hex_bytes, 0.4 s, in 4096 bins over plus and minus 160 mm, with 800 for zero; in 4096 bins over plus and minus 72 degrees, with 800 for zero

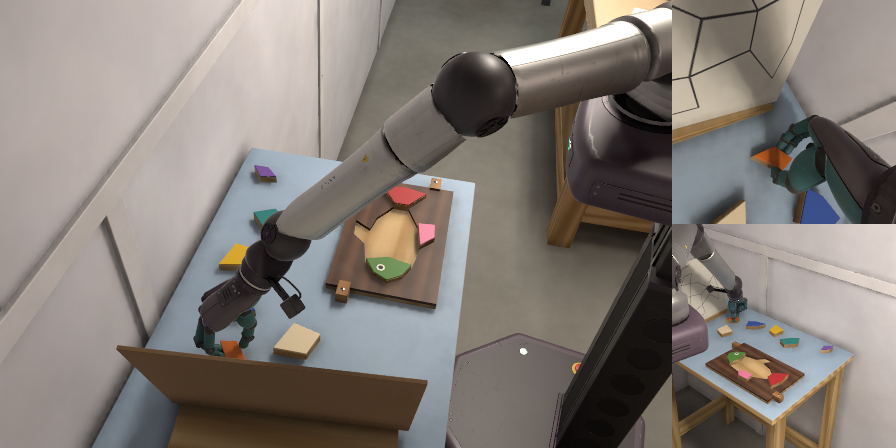R -164 883 592, 0 100 0, -92 0 -39, 27, tips 15 26 124, 23 68 125, 6 68 126, -10 40 66, -21 39 60. Base. Camera 909, 1 71 71, 100 -1 0

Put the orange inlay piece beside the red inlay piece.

7FD80180B800800800E848118737CD7F77F87EC8017EB7E080F7FF7D98007FE7D9800800800
